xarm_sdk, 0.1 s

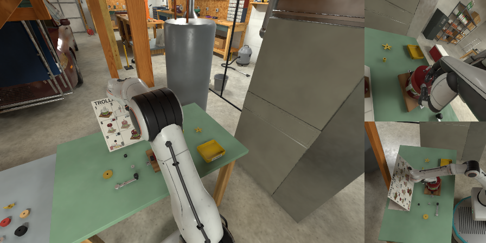R 579 -101 142, 0 -1 -100, -81 -59 1, 7, tips 24 47 154, 25 87 156, 9 63 101, -14 58 92, -31 55 84. Base. Camera 13 109 722, 64 -43 -63, -56 -83 0
arm.set_servo_cartesian([579.0, -101.3, 141.6, 179.6, -0.5, -54.2])
arm.set_gripper_position(41)
arm.move_thumb(24.2, 46.8, 154.2)
arm.move_index(25.0, 86.7, 156.5)
arm.move_middle(9.0, 62.8, 101.4)
arm.move_ring(-14.4, 58.2, 92.2)
arm.move_little(-30.6, 55.4, 84.2)
base.move(0.0, 0.0, 0.0)

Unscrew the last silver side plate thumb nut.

arm.set_servo_cartesian([579.7, -100.3, 139.7, 181.0, -0.1, -82.7])
arm.move_thumb(23.5, 46.4, 154.2)
arm.move_index(24.6, 87.2, 157.0)
arm.move_middle(9.0, 62.7, 104.4)
arm.move_ring(-14.4, 58.1, 92.8)
arm.move_little(-29.9, 55.6, 83.7)
base.move(0.0, 0.1, 0.0)
